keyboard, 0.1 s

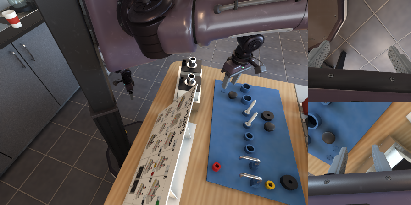R 310 519 511, -1 100 0, -88 -1 -48, 44. L -214 935 841, 0 100 0, -37 0 93, 110. Base. Camera 1478, -2 78 62, 100 3 0

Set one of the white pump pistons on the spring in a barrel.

R> d24 f6 s8
